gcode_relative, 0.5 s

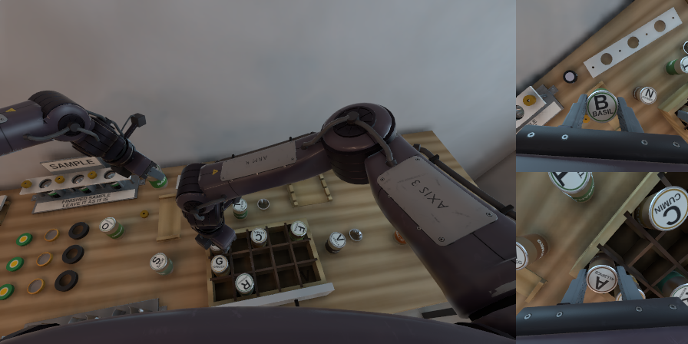R 355 113 75, -1 0 -100, -57 -82 0, 44. L 522 296 185, 25 -18 -95, -57 -82 1, 45. Base. Head 0 55. Camera 129 4 748, 57 0 -82, 0 -100 0

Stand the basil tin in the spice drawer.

T1 G91 G1 X-0.7 Y0.3 Z11.0 A0.0 B0.0 C0.0 S55.5
T2 G91 G1 X-4.6 Y-5.5 Z-0.6 A0.0 B0.0 C0.0 S34.7
